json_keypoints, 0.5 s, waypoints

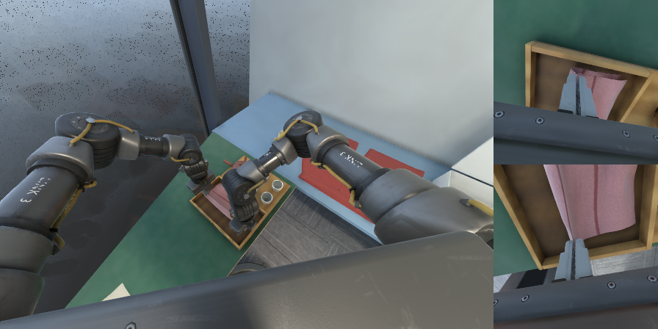R 330 -38 49, 0 0 -100, 64 -77 0, 2. L 513 115 49, 0 0 -100, 64 -77 0, 3. Base. Camera 124 -12 733, 60 -10 -79, -16 -99 0
{"right": {"points": [330.6, -37.9, 169.3, 323.0, -29.9, 49.2, 337.3, -47.0, 49.3]}, "left": {"points": [513.2, 114.9, 169.4, 520.0, 106.2, 49.4, 505.6, 123.5, 49.5]}, "base": [0.0, 0.0, 0.000]}

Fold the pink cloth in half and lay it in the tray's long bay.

{"right": {"points": [316.4, -21.6, 147.0, 309.5, -14.1, 27.0, 322.7, -29.9, 27.0]}, "left": {"points": [498.6, 131.5, 146.8, 505.7, 122.6, 26.8, 490.9, 140.3, 26.9]}}
